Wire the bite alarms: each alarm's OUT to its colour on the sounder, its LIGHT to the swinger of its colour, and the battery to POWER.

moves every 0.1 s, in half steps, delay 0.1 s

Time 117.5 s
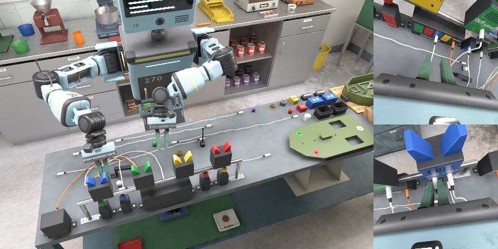C544 R421696386517580443404500472009e354648468 L470702427502577436406479472021e536641494

L502502494502500501500
hold
hold
R504500487 L502504494
R501500498492500498512
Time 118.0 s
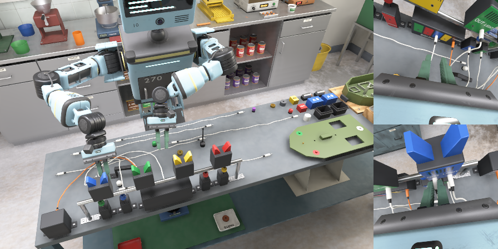C544 R421696386517581444404500471009e355648468 L470701427502577437406479472021e536641494

R502500501
hold
hold
R497496503 L504500501500498500500
R495484515 L524500503501490498500
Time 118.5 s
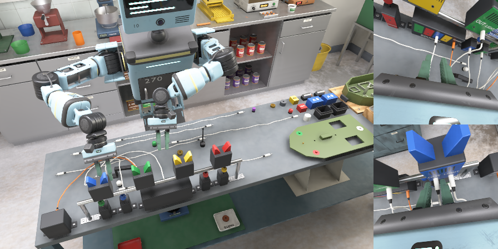C544 R422696386518579441404500471021e353648468 L470702426502577437406479472021e536641494

R495470532500502500500 L550500507501482496500
R498464548500506500500 L572500511501474496500
R505464554500508500500e485482516 L588502514501466496500
R516474553500514500500e498478508 L594502514503464497500e531486514
R527488548500518500503e514478496 L595502512504464495500
